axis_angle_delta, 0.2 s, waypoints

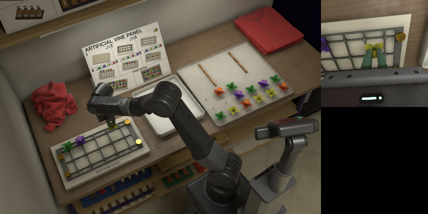R 572 267 106, 0 -1 -100, -11 -99 1, 12. Base. Camera -438 561 1520, 53 -30 -79, -55 -84 -5

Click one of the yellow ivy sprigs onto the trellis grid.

position: 1.5 5.3 0.2; rotation: 0.44 -0.64 0.63 0.8; gripper: 0.0
base: 0.0 0.0 0.0
